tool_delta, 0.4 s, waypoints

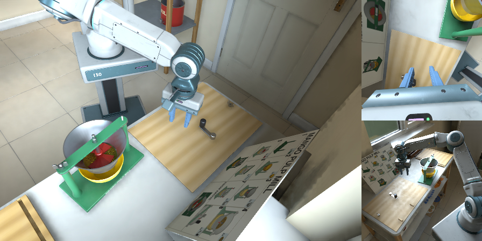R 47 557 471, -1 100 0, -92 -1 39, 39. Base. Camera 724, 7 76 64, 100 -9 0

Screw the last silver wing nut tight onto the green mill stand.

R389443537500500451498 B500500500
